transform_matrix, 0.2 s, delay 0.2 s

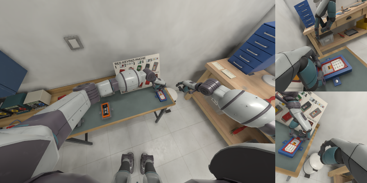R 561 -371 96, -1 0 -100, 98 18 -1, 0, tips 44 96 117, 40 136 149, 7 50 80. L 625 -190 21, -13 -6 -99, -42 91 0, 5, tips 24 -40 133, 26 -77 136, 9 -54 92. Base. Head 2 56. Camera 110 2 759, 56 2 -83, 3 -100 0
right matrix: -0.180 0.984 -0.009 0.561 0.984 0.180 0.001 -0.371 0.003 -0.008 -1.000 0.096; gripper: 0.000; thumb: 0.044 0.096 0.117; index: 0.040 0.136 0.149; middle: 0.007 0.050 0.080
left matrix: -0.900 -0.416 -0.132 0.625 -0.412 0.909 -0.063 -0.190 0.146 -0.002 -0.989 0.021; gripper: 0.005; thumb: 0.024 -0.040 0.133; index: 0.026 -0.077 0.136; middle: 0.009 -0.054 0.092
base: 0.000 0.000 0.000
head: 0.034 0.977

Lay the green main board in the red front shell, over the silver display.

left matrix: -0.907 -0.400 -0.131 0.612 -0.397 0.916 -0.053 -0.166 0.141 0.004 -0.990 0.055; gripper: 0.007; thumb: 0.024 -0.039 0.133; index: 0.026 -0.078 0.136; middle: 0.009 -0.054 0.093
head: 0.032 0.977
